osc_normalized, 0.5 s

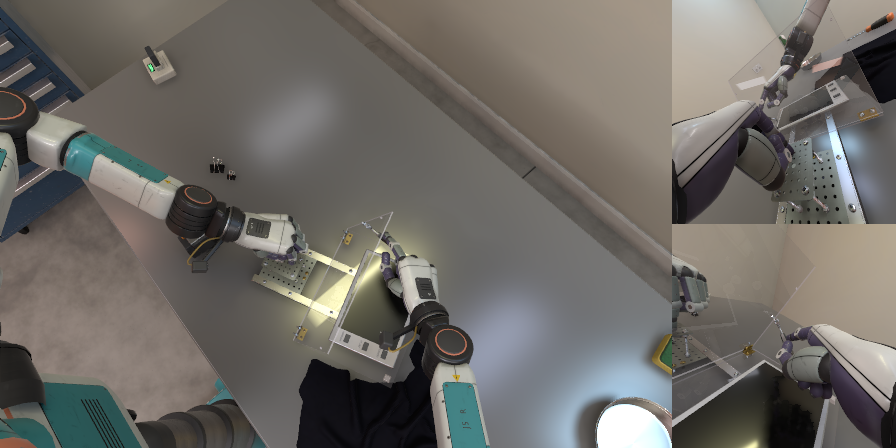R 533 -32 51, -9 57 -82, 71 62 35, 0, tips 33 78 94, 27 116 113, 5 29 74, -8 26 68, -19 29 65. L 410 99 71, 17 -30 -94, -66 67 -33, 0, tips 21 -44 80, 19 -41 115, 6 -36 87, -9 -31 78, -20 -32 71. Camera 362 -181 886, 18 32 -93, 76 -64 -8

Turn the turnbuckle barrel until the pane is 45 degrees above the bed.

[0.070, -0.056, 0.075, 0.000, 0.000, 0.000, 1.00, 0.000, 0.000, 0.000, 0.004, -0.011, 0.005, 0.000, 0.000, 0.000, 0.000, 0.000, 0.000, 0.000, 0.000, 0.000, -0.001, 0.000, 0.000, 0.000, 0.000, 0.000, 1.00, 0.000, 0.000, 0.000, 0.000, 0.000, 0.000, 0.000, 0.000, 0.000, 0.000, 0.000, 0.000, 0.000, 0.000, 0.000]
